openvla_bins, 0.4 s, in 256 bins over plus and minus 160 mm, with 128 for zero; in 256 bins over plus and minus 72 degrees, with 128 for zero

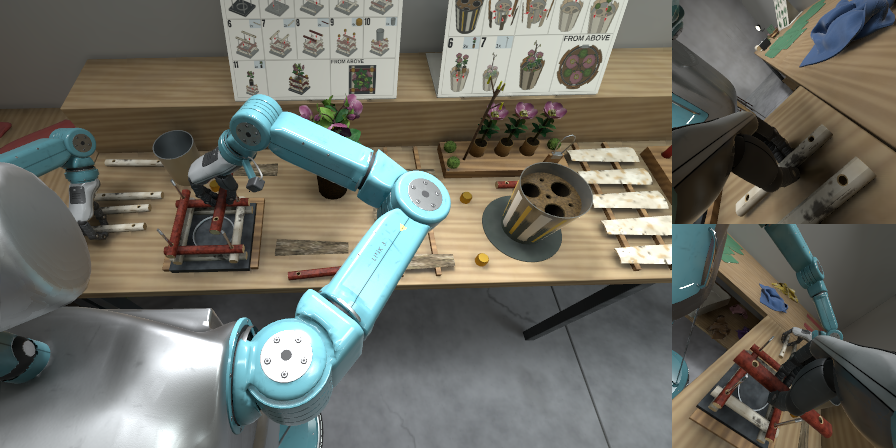R -234 -50 707, -3 52 86, -100 -4 -1, 16, tips 15 31 124, 21 61 126, 4 62 125. L -604 11 895, 1 55 84, -6 -84 55, 16, tips 15 -32 124, 21 -63 125, 4 -62 125. Base. Camera 787, -1 -51 -86

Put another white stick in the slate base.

123 130 137 128 126 125 4 128 128 128 128 128 128 128 128 128 128 128 128 128 128 128 3 128 128 128 128 128 128 128 128 128 128 128 128
